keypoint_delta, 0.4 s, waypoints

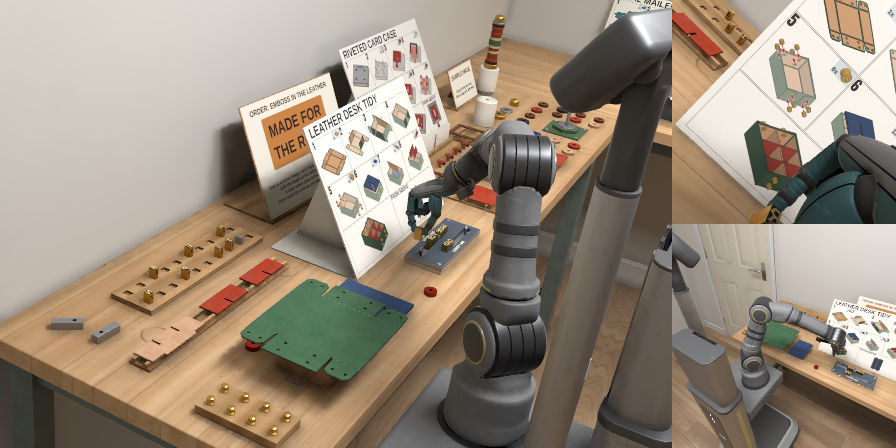R 256 797 1567, -2 100 -4, -85 1 52, 3, tips 13 28 105, 14 49 105, 6 37 53. Base. Camera 887, 6 46 89, 99 -12 0

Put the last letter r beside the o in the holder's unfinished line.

R556519588528493479537499474t502511497i501490497m500500501 B500500500
